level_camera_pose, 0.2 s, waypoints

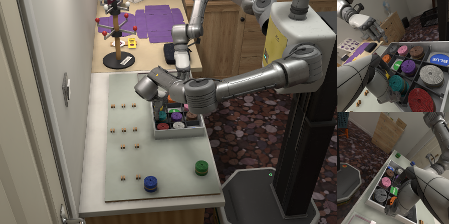R 83 1089 1607, 0 100 0, 5 0 -100, 39, tips 12 13 134, 16 89 136, 7 47 80, -11 43 71. L -28 1148 1439, 1 100 0, -40 0 -92, 30, tips 13 -17 134, 17 -79 135, 7 -48 68, -11 -47 60. Base. Camera 1217, 0 62 78, 100 0 0
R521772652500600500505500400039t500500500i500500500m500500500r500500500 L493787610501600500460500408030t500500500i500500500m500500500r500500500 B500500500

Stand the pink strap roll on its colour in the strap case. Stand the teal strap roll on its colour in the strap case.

Rm500500499r500500499 L493790610500600500461500408015t501482497i502517496
